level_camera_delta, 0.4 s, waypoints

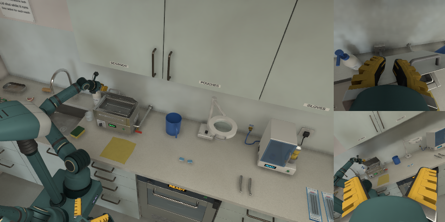R -250 941 448, 38 7 92, 89 24 -39, 87. L -422 1112 1436, 49 60 63, 79 0 -61, 19. Camera 1446, 3 68 73, 100 -4 0

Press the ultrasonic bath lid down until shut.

R500500500 L475569450495500504498
